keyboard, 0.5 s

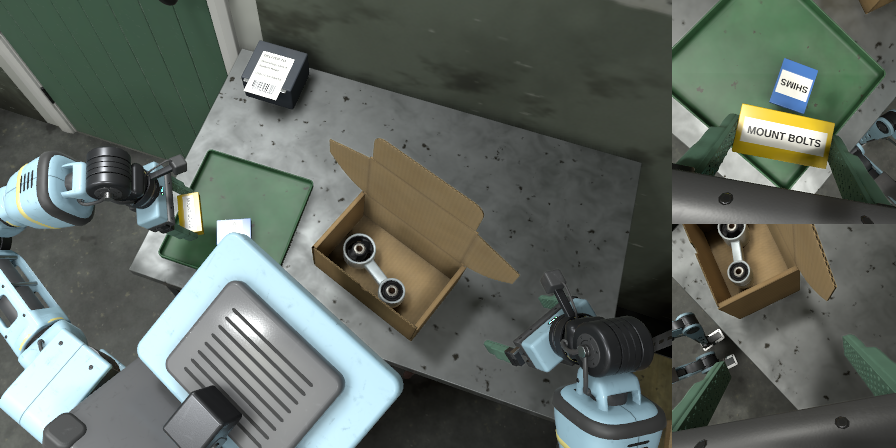R 285 936 220, -26 90 35, 79 0 61, 110. L -294 1044 462, 39 92 7, 18 -1 -98, 84. Base. Camera 1161, -1 92 39, 100 1 0

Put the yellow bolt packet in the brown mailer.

L> d105 r33 s22 q11 x1
